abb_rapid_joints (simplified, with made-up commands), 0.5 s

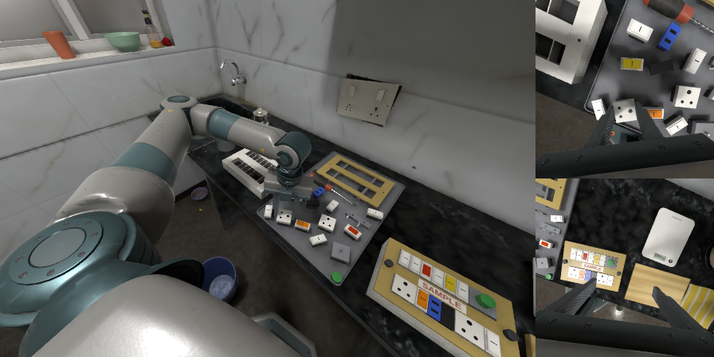R joints 104 70 -75 123 -70 110 -122, 440 -383 1090, 0 0 -100, 0 -100 0, 128. L joints 86 45 -91 134 -95 89 -70, 435 182 883, 0 0 -100, 35 -94 0, 46. Torso joints 660. Base. Camera 123 44 1388, 59 39 -71, 55 -84 0
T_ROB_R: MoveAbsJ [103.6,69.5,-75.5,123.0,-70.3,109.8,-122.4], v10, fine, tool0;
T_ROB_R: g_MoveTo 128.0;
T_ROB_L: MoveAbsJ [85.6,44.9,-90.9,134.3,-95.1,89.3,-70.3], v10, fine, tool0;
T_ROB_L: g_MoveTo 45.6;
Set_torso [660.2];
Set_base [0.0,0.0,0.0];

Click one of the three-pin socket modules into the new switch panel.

T_ROB_R: MoveAbsJ [103.9,69.3,-75.3,122.8,-70.0,110.2,-122.4], v10, fine, tool0;
T_ROB_L: MoveAbsJ [92.8,53.6,-86.1,130.4,-84.8,93.5,-70.2], v200, fine, tool0;
T_ROB_L: g_MoveTo 35.6;
Set_torso [657.0];
Set_base [-0.1,0.0,0.0];
